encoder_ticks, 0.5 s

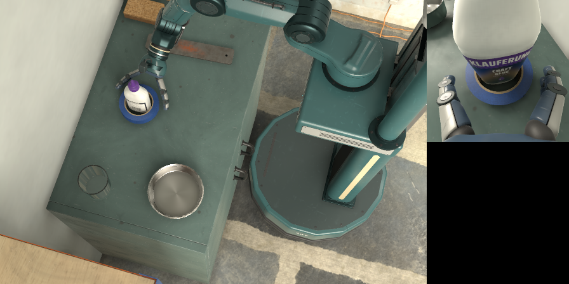R joints 15 -16 78 79 85 54 -63, 589 153 28, 15 81 -57, 98 -17 1, 106, tips 0 -75 115, 10 74 117, -10 74 117. Torso joints 820. Camera 209 735 1648, 9 -30 -95, -96 -27 0
2222,1864,2935,2947,3016,2664,1333,106,0,-75,115,10,74,117,-10,74,117,820

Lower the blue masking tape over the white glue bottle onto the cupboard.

2301,1872,2744,3100,2915,2706,1372,106,0,-78,114,10,77,115,-10,77,115,820
